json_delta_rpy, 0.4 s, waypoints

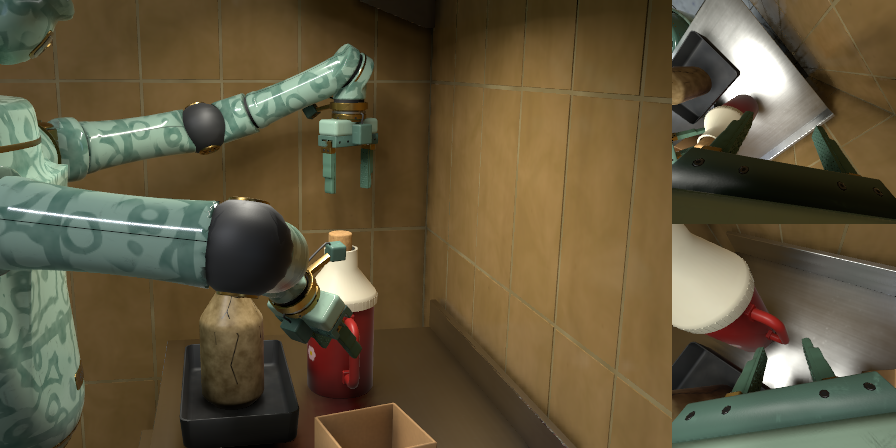R 520 17 125, 54 40 -74, 60 -80 0, 50. L 602 318 318, 0 0 -100, 84 54 0, 83. Base. Camera 303 -997 534, 20 96 -21, 98 -20 1

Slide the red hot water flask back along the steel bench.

{"right": {"position": {"x": 36.3, "y": 24.7, "z": -49.2}, "rotation": {"roll": 0.0, "pitch": 0.2, "yaw": -1.7}, "grip": 0.31}, "left": {"position": {"x": 0.3, "y": 0.2, "z": -0.3}}, "base": {"forward": 0.0, "left": 0.1, "turn_left": 0.0}}
